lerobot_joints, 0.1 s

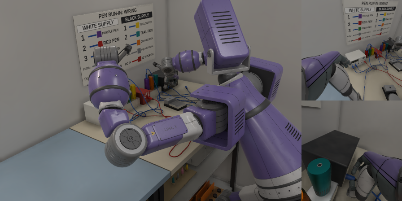R joints 133 45 -108 75 58 -85 131, 670 -390 833, 32 0 -95, -1 -100 0, 8, tips 14 30 106, 19 62 108, 6 44 64, -10 43 57. L joints 123 77 -46 114 109 -81 44, 451 232 1077, -8 -49 -87, -99 17 0, 96, tips 15 12 123, 21 -106 124, 4 -106 125, -13 -107 122. Torso joints 274. Base. Camera -271 939 1456, 58 -71 -40, -79 -61 -5
{"right_j1.pos": 133.3, "right_j2.pos": 45.4, "right_j3.pos": -108.2, "right_j4.pos": 75.3, "right_j5.pos": 57.9, "right_j6.pos": -85.2, "right_j7.pos": 131.0, "right_grip.pos": 9, "right_thumb_x.pos": 14.5, "right_thumb_y.pos": 30.0, "right_thumb_z.pos": 106.3, "right_index_x.pos": 18.6, "right_index_y.pos": 62.5, "right_index_z.pos": 108.4, "right_middle_x.pos": 6.5, "right_middle_y.pos": 44.4, "right_middle_z.pos": 64.4, "right_ring_x.pos": -9.8, "right_ring_y.pos": 42.6, "right_ring_z.pos": 57.0, "left_j1.pos": 123.0, "left_j2.pos": 76.8, "left_j3.pos": -46.4, "left_j4.pos": 114.0, "left_j5.pos": 108.7, "left_j6.pos": -80.9, "left_j7.pos": 43.5, "left_grip.pos": 100, "left_thumb_x.pos": 15.1, "left_thumb_y.pos": 12.0, "left_thumb_z.pos": 123.1, "left_index_x.pos": 21.1, "left_index_y.pos": -105.7, "left_index_z.pos": 124.2, "left_middle_x.pos": 4.0, "left_middle_y.pos": -106.2, "left_middle_z.pos": 125.3, "left_ring_x.pos": -12.5, "left_ring_y.pos": -106.9, "left_ring_z.pos": 121.5, "t1.pos": 274.5, "forward.pos": 0.0, "left.pos": 0.0, "turn_left.pos": 0.0}

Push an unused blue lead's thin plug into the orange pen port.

{"right_j1.pos": 136.8, "right_j2.pos": 47.6, "right_j3.pos": -109.9, "right_j4.pos": 79.3, "right_j5.pos": 59.6, "right_j6.pos": -86.1, "right_j7.pos": 129.7, "right_grip.pos": 15, "right_thumb_x.pos": 16.3, "right_thumb_y.pos": 27.0, "right_thumb_z.pos": 107.1, "right_index_x.pos": 17.6, "right_index_y.pos": 66.5, "right_index_z.pos": 107.4, "right_middle_x.pos": 6.5, "right_middle_y.pos": 44.4, "right_middle_z.pos": 70.4, "right_ring_x.pos": -9.8, "right_ring_y.pos": 41.9, "right_ring_z.pos": 61.2, "left_j1.pos": 123.0, "left_j2.pos": 76.8, "left_j3.pos": -46.4, "left_j4.pos": 114.1, "left_j5.pos": 108.7, "left_j6.pos": -80.8, "left_j7.pos": 43.6, "left_grip.pos": 100, "left_thumb_x.pos": 15.0, "left_thumb_y.pos": 12.0, "left_thumb_z.pos": 123.1, "left_index_x.pos": 21.1, "left_index_y.pos": -105.7, "left_index_z.pos": 124.2, "left_middle_x.pos": 4.0, "left_middle_y.pos": -106.2, "left_middle_z.pos": 125.3, "left_ring_x.pos": -12.5, "left_ring_y.pos": -106.9, "left_ring_z.pos": 121.5, "t1.pos": 274.8, "forward.pos": -0.1, "left.pos": 0.0, "turn_left.pos": 0.0}
